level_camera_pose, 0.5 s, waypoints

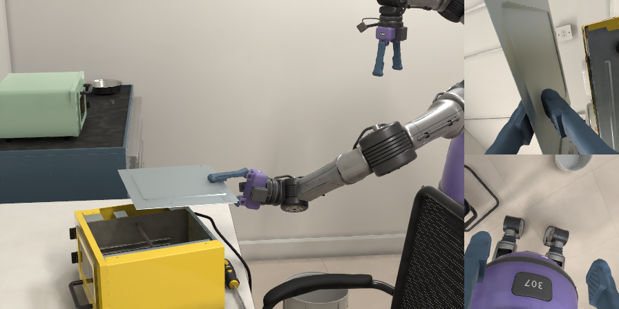R 441 420 2097, 0 100 0, 64 0 77, 100. L -46 588 1617, -92 -26 -29, -25 97 -8, 2. Camera 1538, 0 31 95, 100 0 0
R610605774500600500564500577100 L488647654408474471475597492002

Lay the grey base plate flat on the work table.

L477647702404478484478597496000
